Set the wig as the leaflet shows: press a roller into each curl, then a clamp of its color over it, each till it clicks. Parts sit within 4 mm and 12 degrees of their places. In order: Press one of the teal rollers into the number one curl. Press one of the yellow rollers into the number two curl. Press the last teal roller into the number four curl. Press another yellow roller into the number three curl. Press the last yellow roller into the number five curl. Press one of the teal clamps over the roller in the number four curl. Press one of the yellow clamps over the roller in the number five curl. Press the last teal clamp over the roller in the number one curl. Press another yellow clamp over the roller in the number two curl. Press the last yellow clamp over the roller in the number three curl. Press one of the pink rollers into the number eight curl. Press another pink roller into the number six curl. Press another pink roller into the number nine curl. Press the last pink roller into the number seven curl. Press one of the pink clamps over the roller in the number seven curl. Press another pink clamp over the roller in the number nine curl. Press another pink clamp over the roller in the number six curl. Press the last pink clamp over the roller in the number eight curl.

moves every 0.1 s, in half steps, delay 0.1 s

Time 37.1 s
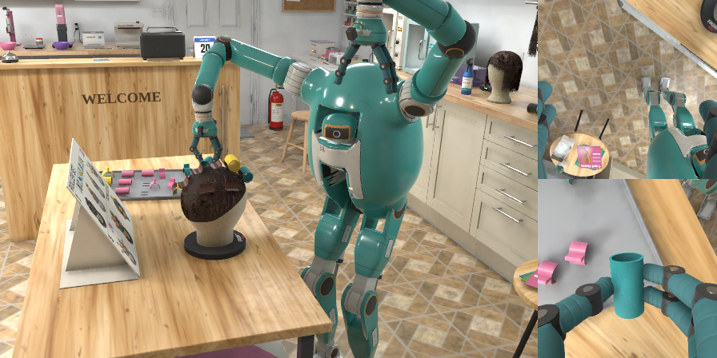C519 R443642720506600499596494472022t500481644i512520646m488520646e456558788 L556554585501600500427500568126t500575645i512426647m488426647e615530613

R477396478496496481500
R478396477496496481500
R483400475496498481500
R485402475494498481500
R491414476492498483500
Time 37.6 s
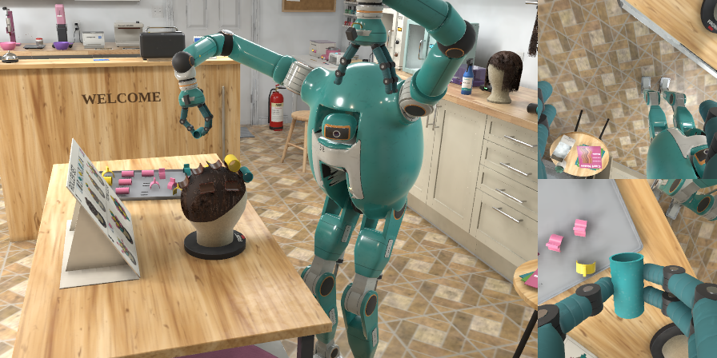C519 R439614714523597495594476476022t500481644i512520646m488520646e456554785 L556554585501600500427500568126t500575645i512426647m488426647e615530613

R498430477494498484500
R505452479495498486500
R508468482498500489500
R503486489499500493500
hold
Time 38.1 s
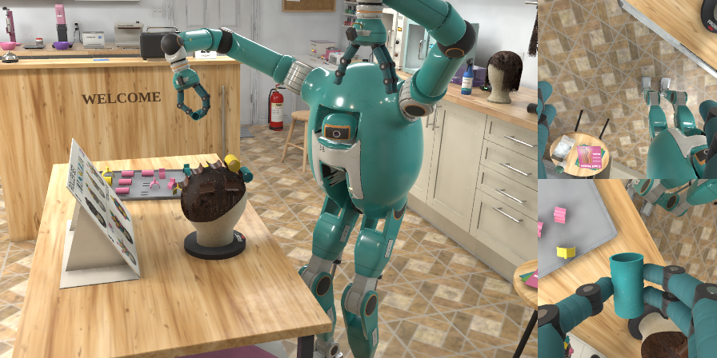C519 R440602709535593491591464479022t500481644i512520646m488520646e455552779 L556554585501600500427500568126t500575645i512426647m488426647e615530613

R500500500
hold
hold
B504499507
B511497520
B520496536
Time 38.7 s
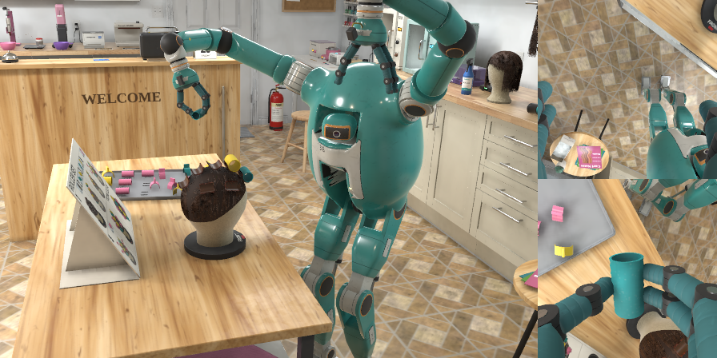C519 R439602707535593491591464480022t500481644i512520646m488520646e452552775 L557554584501600500426500567126t500575645i512426647m488426647e616530613

B527495548
B533494559
B538493567
B540492571
B541492573
